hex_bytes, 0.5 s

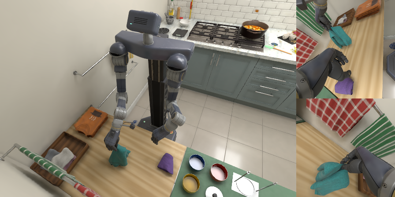R -262 906 389, -8 98 -16, -43 -18 -88, 0, tips 15 42 125, 26 52 126, 1 50 127, -13 47 121, -28 49 109. L 18 946 474, 0 100 0, 97 0 25, 27, tips 15 -26 124, 21 -68 125, 4 -68 125, -12 -68 122, -28 -71 109. Base. Camera 1899, -4 75 66, 100 6 0

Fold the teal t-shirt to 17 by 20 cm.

7FF6AA70A89A7F77FFFFF800800800800800800800800800800800800800800800800800800800800800B7C800800800800800800800800800800800800800800800800800800
